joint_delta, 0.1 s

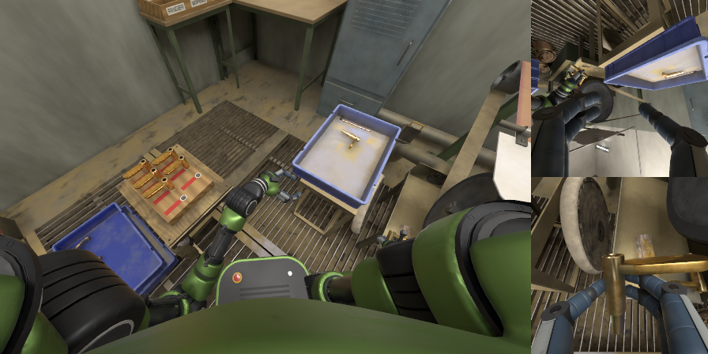R joints 85 -12 107 43 -97 24, 238 -578 462, 43 -51 -75, -53 -81 25, 21, tips 0 -25 146, 12 14 145, -12 12 146. L joints -35 -9 128 8 -46 -125, 420 -138 690, 12 -85 -51, 99 4 17, 51, tips 0 35 145, 12 -34 146, -12 -33 147. Torso joints 292. Base. Head -4 58. Camera 100 -6 1284, 53 -4 -85, -7 -100 0

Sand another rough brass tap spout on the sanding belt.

R453499538404490453485t500517495i500488495m500487494 L474490514398511521501t500501500i500499500m500500500 B500500500 E500500
